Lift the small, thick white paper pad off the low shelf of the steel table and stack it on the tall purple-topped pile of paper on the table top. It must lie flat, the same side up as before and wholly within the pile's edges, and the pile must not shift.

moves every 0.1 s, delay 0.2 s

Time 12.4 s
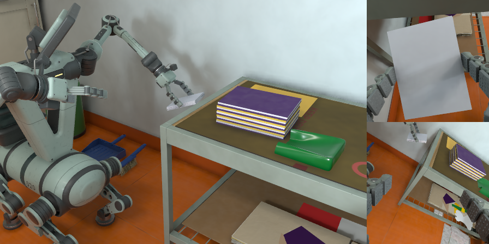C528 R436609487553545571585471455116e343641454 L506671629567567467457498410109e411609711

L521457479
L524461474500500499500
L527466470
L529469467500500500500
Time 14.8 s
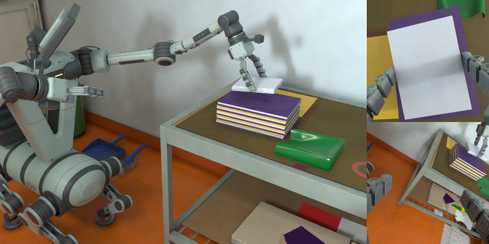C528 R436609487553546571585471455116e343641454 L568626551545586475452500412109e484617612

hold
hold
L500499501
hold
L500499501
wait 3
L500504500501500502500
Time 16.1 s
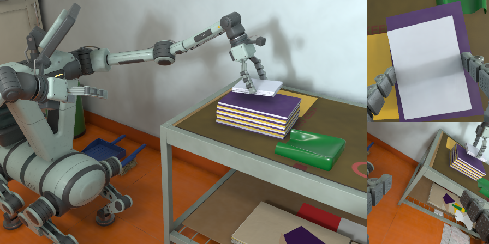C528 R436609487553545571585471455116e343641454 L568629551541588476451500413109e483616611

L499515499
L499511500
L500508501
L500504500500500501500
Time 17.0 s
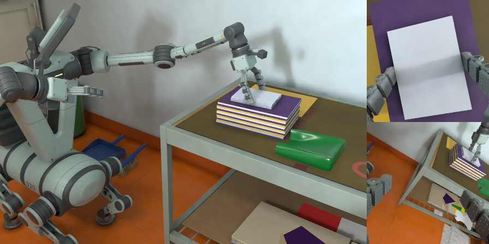C528 R436609487553545571585471455116e343641454 L568638551536591479450500413109e483619609

hold
hold
hold
hold
L499495501
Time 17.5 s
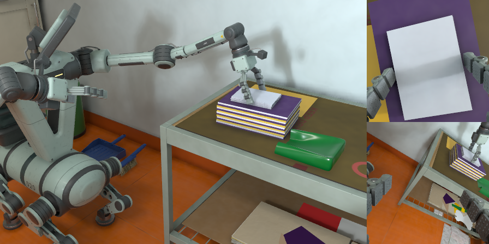C528 R436609487553545571585471455116e343641454 L568639551536591479450500413116e483619610

L497488502
L493480503
L490475505500500499500
L486472509498500496500
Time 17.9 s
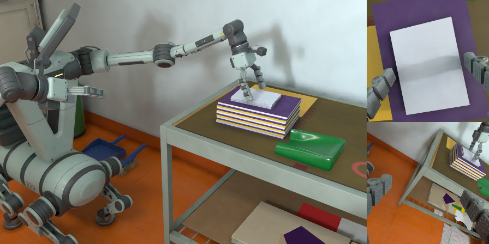C528 R436609487553545571585471455116e343641454 L566634552536591479450500413116e483617610

L479471513496500493500
L475474516494501491500
L473476515494501490500
L476480514495500491500e500515532
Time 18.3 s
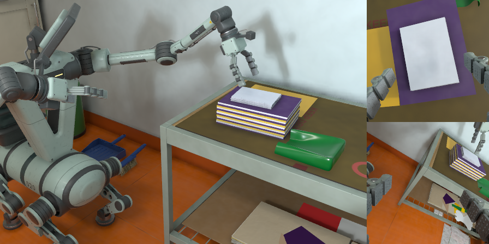C528 R436609487553545571585471455116e343641454 L557621557546585473450500414116e485621624

L481484511496500493500e499511523
L488490508497501496500e499506515
L494495503e499502507
Le500502499
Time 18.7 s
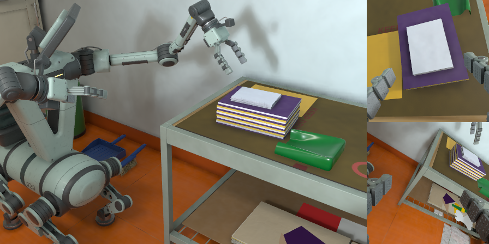C528 R436609487553545571585471455116e343641454 L549614562555577469450501413116e485625634

hold
L500500500500500500500
hold
hold
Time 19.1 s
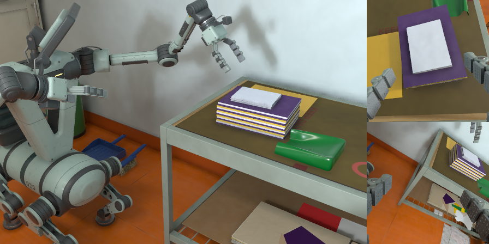C528 R436609487553545571585471455116e343641454 L548613562555577467449500414116e485626635

hold
hold
hold
hold
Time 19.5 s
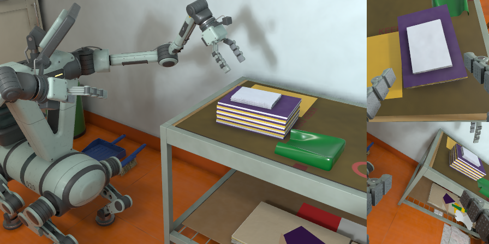C528 R436609487553545571585471455116e343641454 L548613562555577468449500414116e485626635

hold
hold
hold
hold
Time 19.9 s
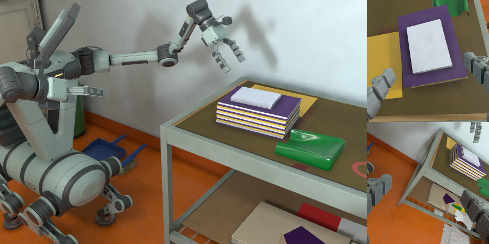C528 R436609487553545571585471455116e343641454 L548613562555577468449500414116e485626635

done
